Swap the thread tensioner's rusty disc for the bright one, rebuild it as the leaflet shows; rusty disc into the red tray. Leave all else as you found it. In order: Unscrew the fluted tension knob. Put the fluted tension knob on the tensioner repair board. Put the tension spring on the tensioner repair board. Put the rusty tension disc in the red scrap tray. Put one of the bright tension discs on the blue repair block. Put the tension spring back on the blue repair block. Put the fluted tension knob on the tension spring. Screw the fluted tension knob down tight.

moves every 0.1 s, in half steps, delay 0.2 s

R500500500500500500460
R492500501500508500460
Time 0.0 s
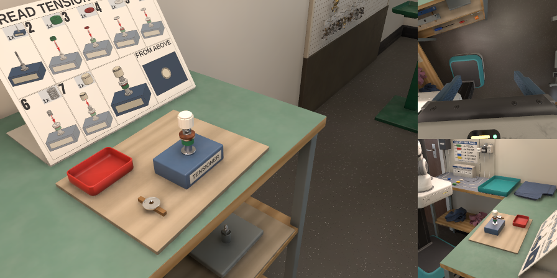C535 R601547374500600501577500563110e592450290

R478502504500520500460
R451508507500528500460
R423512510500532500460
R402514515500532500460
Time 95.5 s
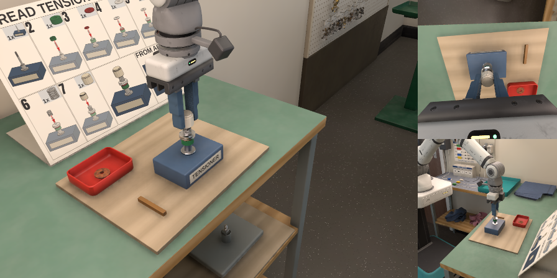C535 R487585389500600500439500421024e540483326

hold
hold
R502500498
R502500498500492500500
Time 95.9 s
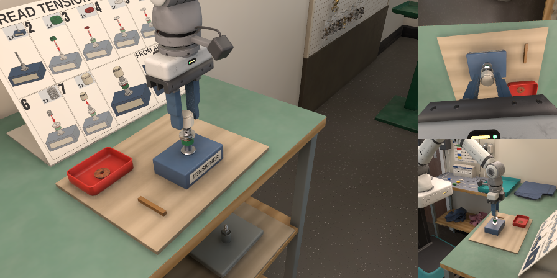C535 R487585389500600500439500421035e540483326

R500500500500454500500
R500500500500412500500
R500500500500392500500
R500500500500390500500
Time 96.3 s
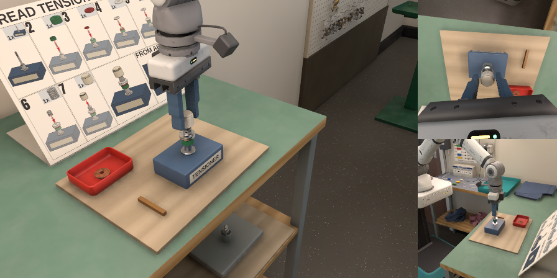C535 R487585389500600500459500409035e540483326

R500500500500388500500
R500500498500388500500
R500500498500388500500
R500498500500388500500
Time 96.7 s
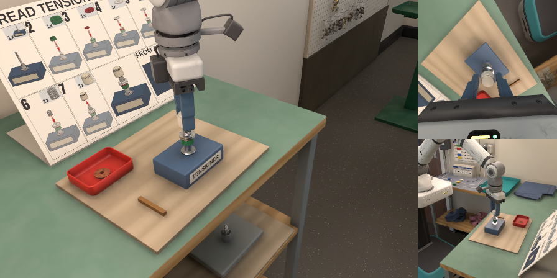C535 R487585389500600500539500408035e539483326

R502498500498388500500
R502500500498388500500
R500500500500388502500
R500500500500388502500
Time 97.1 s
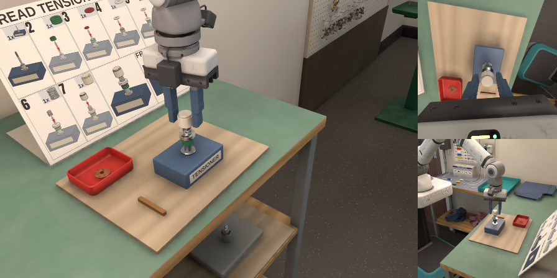C535 R487585389500600500597500477035e540483326

R500498500500388500500
R500500500500388500500
R500500500500388500500
R500500500500390500500
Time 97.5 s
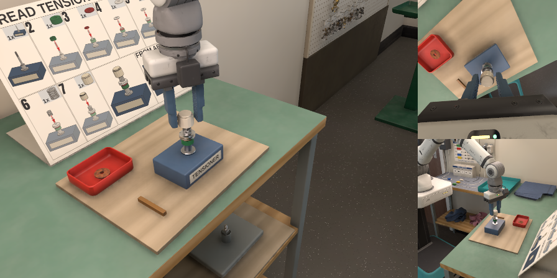C535 R487585389500600500582500557035e540483326

R500498500500390500500
R500500498500388500500
R500500498500388500500
R500498500500388500500
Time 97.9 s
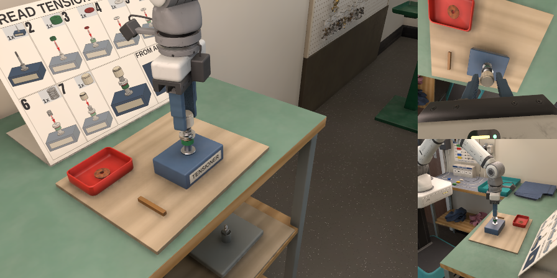C535 R487585389500600500524500597035e540483326

R500498500500388500500
R502500500500388500500
R500500500500388500500
R500500500500388500500
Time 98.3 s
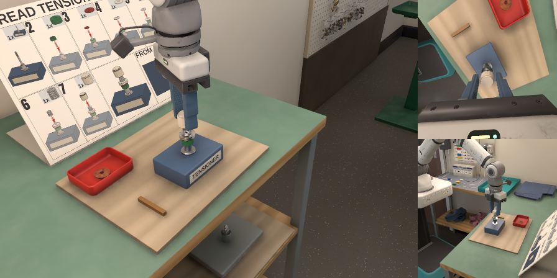C535 R487585389500600500444500583035e539483325

R500500500500388500500
R500500500500388500500
R500498500500388502500
R500498500498396502500
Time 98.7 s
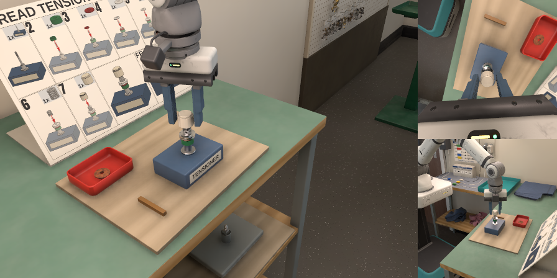C535 R487585389500600500401500513035e539483325

R502498500500434500500
hold
R500500498
R500500500500500500493
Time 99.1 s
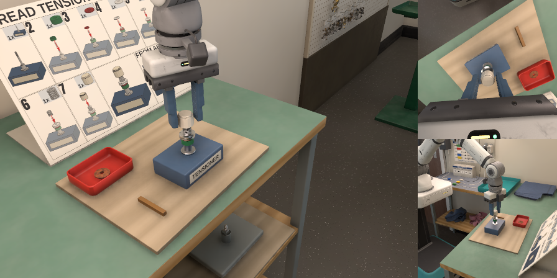C535 R487585389500600500411500454035e540483326

R500500500
hold
hold
R500498500500502500493
hold
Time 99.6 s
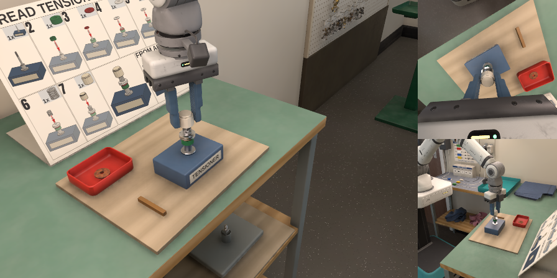C535 R487585389500600500411500454028e540483325

R500500500500500500500
hold
R500500500500508500493
R500500500500546500504
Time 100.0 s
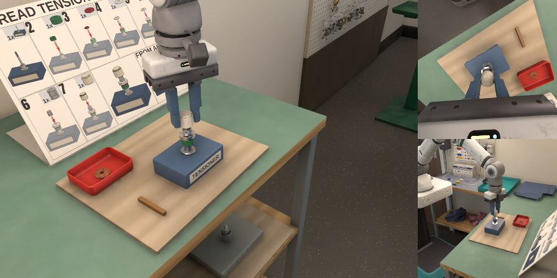C535 R487585389500600500411500455026e539483325

R500500500500588500500
R500500500500608500500
R500500500500610500500
R500500500500612500500
